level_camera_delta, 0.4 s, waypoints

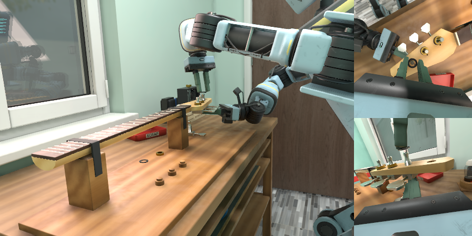R 100 188 1084, -98 -10 -16, -16 -1 99, 0. L 96 100 1078, 10 97 -24, -92 0 -39, 25. Base. Camera 286, -1 19 98, 100 5 0

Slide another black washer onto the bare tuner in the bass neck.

R500496499500500502500 L500521497513500506497 B500500500
